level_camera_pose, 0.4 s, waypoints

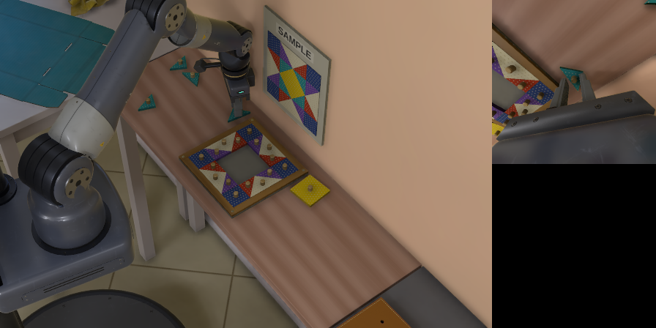R -39 1466 1458, 1 100 0, -22 0 97, 24. Base. Camera 1496, -1 76 65, 100 1 0
R490866615501600500478500597024 B500500500

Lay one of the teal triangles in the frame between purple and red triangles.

R490869615501600500478500597000
